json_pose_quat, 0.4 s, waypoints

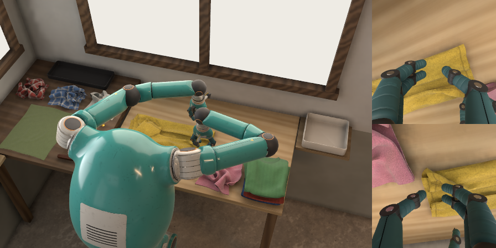R 398 -198 827, 15 3 -99, 9 100 4, 27, tips 0 -23 145, 12 22 147, -12 22 147. L 522 -139 848, 11 3 -99, -44 -89 -7, 28, tips 0 23 146, 12 -22 147, -12 -22 147. Base. Camera -823 -537 2407, 63 21 -75, 30 -95 -2
{"right": {"position": [0.398, -0.198, 0.827], "rotation": [0.075, 0.046, 0.996, 0.017], "gripper": 0.027, "thumb": [0.000, -0.023, 0.145], "index": [0.012, 0.022, 0.147], "middle": [-0.012, 0.022, 0.147]}, "left": {"position": [0.522, -0.139, 0.848], "rotation": [0.025, -0.972, 0.228, -0.049], "gripper": 0.028, "thumb": [0.000, 0.023, 0.146], "index": [0.012, -0.022, 0.147], "middle": [-0.012, -0.022, 0.147]}, "base": [0.000, 0.000, 0.000]}

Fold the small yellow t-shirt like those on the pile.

{"right": {"position": [0.398, -0.195, 0.819], "rotation": [0.080, -0.002, 0.997, 0.014], "thumb": [0.000, -0.022, 0.145], "index": [0.012, 0.021, 0.147], "middle": [-0.012, 0.021, 0.147]}, "left": {"position": [0.522, -0.180, 0.827], "rotation": [0.013, -0.998, 0.020, -0.060], "thumb": [0.000, 0.022, 0.146], "middle": [-0.012, -0.021, 0.147]}}
